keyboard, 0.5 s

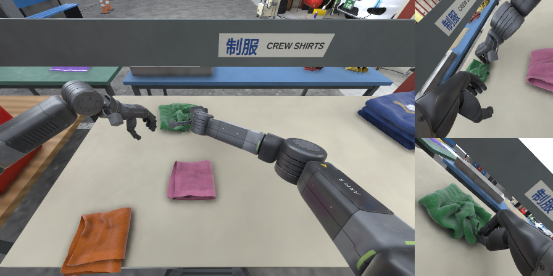R -55 524 557, -4 94 33, -14 -34 93, 0, tips 15 39 125, 21 51 126, 5 49 125, -12 47 122, -28 49 109. L -226 429 406, 0 100 -1, -65 0 -76, 43, tips 15 -18 124, 21 -76 125, 4 -76 125, -12 -76 121, -28 -78 109. Base. Head 0 45. Camera 1356, 0 75 66, 100 0 0

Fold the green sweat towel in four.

R> a1 r1 w2
